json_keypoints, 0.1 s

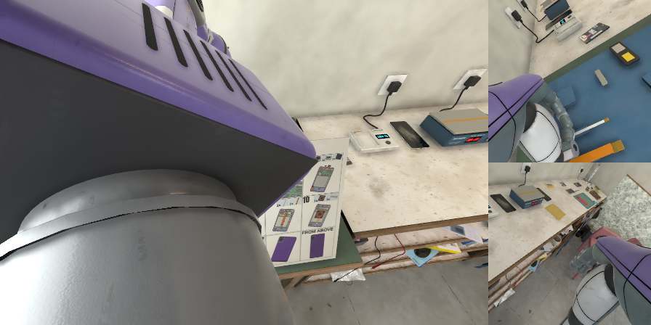R 355 -11 1254, 0 0 -100, 100 0 0, 96, tips 15 -12 123, 21 106 124, 4 106 125, -13 107 122. L 310 589 878, 1 -4 -100, -99 11 -2, 0, tips 17 -40 106, 19 -53 108, 7 -44 70, -10 -41 62. Base. Head 70 50. Camera 76 73 1385, 22 61 -76, 94 -34 0
{"right": {"points": [355.2, -11.4, 1373.5, 297.1, -11.2, 1253.6, 413.1, -11.1, 1253.4], "thumb": [14.9, -12.0, 123.1], "index": [21.1, 105.6, 124.2], "middle": [3.9, 106.2, 125.3], "ring": [-12.5, 106.7, 121.6]}, "left": {"points": [308.9, 593.8, 997.7, 300.4, 590.0, 877.7, 320.3, 587.9, 878.0], "thumb": [17.3, -40.1, 105.6], "index": [19.0, -53.0, 107.7], "middle": [6.6, -43.5, 70.0], "ring": [-10.1, -41.2, 62.0]}, "base": [0.0, 0.0, 0.000], "head": [1.226, 0.867]}

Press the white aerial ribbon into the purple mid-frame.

{"right": {"points": [355.3, -11.2, 1373.4, 297.2, -11.0, 1253.5, 413.2, -10.9, 1253.4]}, "left": {"points": [307.7, 595.8, 989.7, 299.4, 590.1, 869.7, 319.5, 588.0, 870.1], "thumb": [17.3, -37.1, 106.6], "index": [18.0, -57.0, 107.7], "middle": [6.6, -42.5, 73.0], "ring": [-10.1, -40.2, 66.0]}}
